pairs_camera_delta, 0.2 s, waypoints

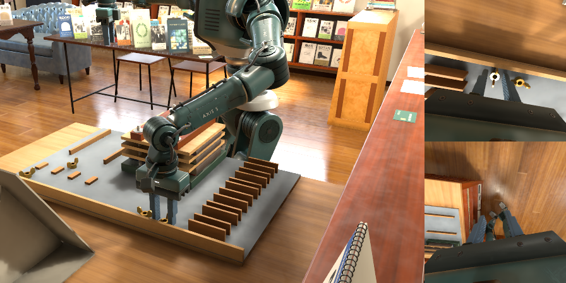R -379 -371 1613, -2 91 42, 11 -41 90, 42. L -109 173 992, -1 91 41, -89 -20 41, 32. Base. Camera 603, 2 -91 -42

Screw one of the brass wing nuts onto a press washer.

R: position x=+0 y=+0 z=+0 | L: position x=-1 y=+4 z=+3 rotation rx=-0.1 ry=+0.0 rz=+0.1 | base forward=+0 left=+0 turn_left=+0.0
